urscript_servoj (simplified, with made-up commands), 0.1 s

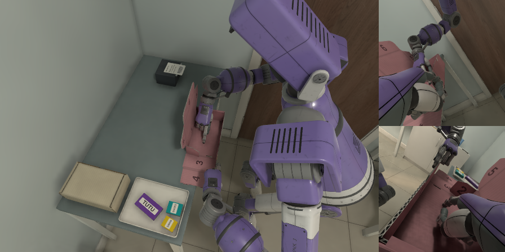R joints 39 40 -31 110 73 -72 -57, 368 -106 730, 0 7 -100, 0 100 7, 0, tips 33 78 95, 30 119 117, 5 40 64, -10 38 58. L joints -4 48 -6 127 88 -48 -70, 259 130 747, 9 -33 -94, -23 91 -34, 0, tips 33 -78 94, 29 -110 121, 5 -40 64, -10 -38 59. Torso joints 390. Base. Camera 236 501 1670, 18 -53 -83, -95 -32 -1
right: servoj([0.6864, 0.6947, -0.5403, 1.9258, 1.2761, -1.2532, -1.0035])
right: rq_move(255)
right: set_thumb([0.033, 0.078, 0.095])
right: set_index([0.030, 0.119, 0.117])
right: set_middle([0.005, 0.040, 0.064])
right: set_ring([-0.010, 0.038, 0.058])
left: servoj([-0.0646, 0.8372, -0.1026, 2.2180, 1.5279, -0.8427, -1.2201])
left: rq_move(255)
left: set_thumb([0.033, -0.078, 0.094])
left: set_index([0.029, -0.110, 0.121])
left: set_middle([0.005, -0.040, 0.064])
left: set_ring([-0.010, -0.038, 0.059])
set_torso([0.390])
set_base([0.000, 0.000, 0.0000])

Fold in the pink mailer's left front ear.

right: servoj([0.6911, 0.6905, -0.5594, 1.9240, 1.2324, -1.2592, -0.9858])
right: set_thumb([0.034, 0.078, 0.094])
right: set_index([0.028, 0.107, 0.123])
left: servoj([0.0700, 0.8402, -0.1529, 2.1899, 1.5006, -0.8893, -1.1390])
left: set_index([0.029, -0.110, 0.122])
